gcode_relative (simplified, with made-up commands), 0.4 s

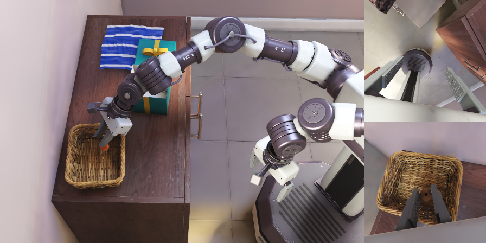R 753 -442 885, 57 -4 -82, -7 -100 0, 26. L 444 -44 985, 0 0 -100, 0 -100 0, 104. Camera 883 216 1975, -30 -45 -84, -84 54 1

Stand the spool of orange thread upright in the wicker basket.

T1 G91 G1 X-0.9 Y0.1 Z-27.8 A0.3 B-0.2 C0.0 S47.5
